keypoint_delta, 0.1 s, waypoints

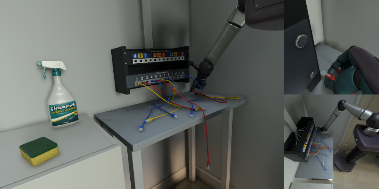R 339 208 1050, -44 82 36, 65 1 76, 2, tips 15 35 124, 16 60 125, 6 45 62, -10 43 56, -22 42 51. Base. Camera 1031, -2 20 98, 100 8 0

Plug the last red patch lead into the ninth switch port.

R502469491504502502499502495t502509497i502490496m500500500r500500500l500500500 B500500500
